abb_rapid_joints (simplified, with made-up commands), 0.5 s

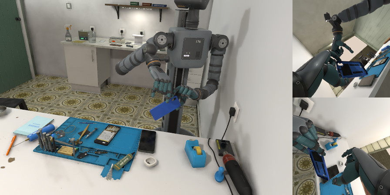R joints 19 55 -2 127 54 -82 2, 439 -259 181, 21 -15 -97, 88 46 13, 56, tips 15 -2 124, 15 96 125, 6 44 74, -10 40 66, -21 39 60. L joints 4 2 -39 100 99 -18 -103, 400 -172 136, 58 -71 -40, -8 44 -89, 43, tips 14 -8 124, 15 -85 125, 6 -45 63, -10 -43 56, -22 -42 51. Torso joints 565. Camera 1206 -467 558, -88 17 -43, 16 99 5
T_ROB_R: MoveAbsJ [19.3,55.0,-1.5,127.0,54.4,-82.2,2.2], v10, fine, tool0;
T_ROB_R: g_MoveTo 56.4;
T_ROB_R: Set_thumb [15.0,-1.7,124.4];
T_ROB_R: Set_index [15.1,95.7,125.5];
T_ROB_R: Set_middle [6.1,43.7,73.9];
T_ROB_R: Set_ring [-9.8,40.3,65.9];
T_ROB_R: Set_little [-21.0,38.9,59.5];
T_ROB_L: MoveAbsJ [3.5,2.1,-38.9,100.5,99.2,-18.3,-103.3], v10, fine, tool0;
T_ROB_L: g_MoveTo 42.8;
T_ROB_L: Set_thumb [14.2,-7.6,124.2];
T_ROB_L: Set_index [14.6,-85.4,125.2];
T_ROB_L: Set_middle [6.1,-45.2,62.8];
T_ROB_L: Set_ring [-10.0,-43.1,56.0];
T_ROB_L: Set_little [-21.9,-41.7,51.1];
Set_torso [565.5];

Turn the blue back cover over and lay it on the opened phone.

T_ROB_R: MoveAbsJ [37.7,52.6,-16.0,119.1,58.5,-93.2,-5.9], v150, fine, tool0;
T_ROB_R: g_MoveTo 56.1;
T_ROB_R: Set_index [15.1,95.6,125.5];
T_ROB_R: Set_middle [6.1,43.7,74.0];
T_ROB_R: Set_ring [-9.9,40.4,65.9];
T_ROB_R: Set_little [-21.2,39.4,59.3];
T_ROB_L: MoveAbsJ [4.1,1.6,-40.9,102.3,93.0,-19.4,-117.2], v40, fine, tool0;
T_ROB_L: g_MoveTo 27.6;
T_ROB_L: Set_thumb [15.1,-27.6,122.2];
T_ROB_L: Set_index [16.2,-65.5,123.3];
T_ROB_L: Set_middle [6.1,-44.4,62.4];
T_ROB_L: Set_ring [-10.2,-42.5,56.1];
T_ROB_L: Set_little [-21.4,-41.3,51.1];
